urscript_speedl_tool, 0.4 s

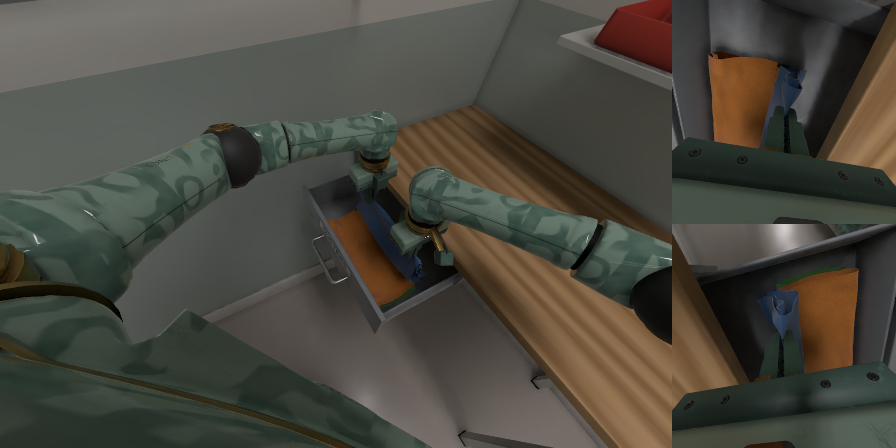R 172 519 292, 6 100 3, -89 6 -45, 4. L 93 520 459, 5 100 2, 89 -5 45, 3. Base. Head 26 54. Camera 1303, 0 81 58, 100 0 0

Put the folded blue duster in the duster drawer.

speedl(in_tool([0.000, 0.085, 0.066, -0.14, 0.00, 0.00]), a=5) # right
rq_move(245) # right
speedl(in_tool([0.000, -0.084, 0.068, 0.15, 0.00, 0.00]), a=5) # left
rq_move(245) # left
set_base([0.000, 0.000, 0.000])
set_head([0.00, 0.00])
